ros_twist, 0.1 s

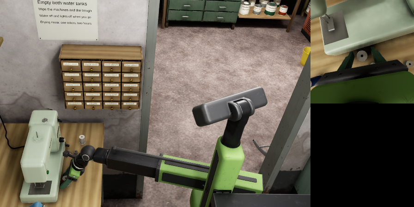R 224 843 28, 2 51 -86, 100 -3 0, 62. Camera -859 529 1470, 76 -8 -64, -4 -100 8

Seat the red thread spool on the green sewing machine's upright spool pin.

twist: {linear: {x: 0.000, y: 0.000, z: 0.000}, angular: {x: -0.04, y: 0.01, z: 0.00}}
gripper: {position: 0.022}
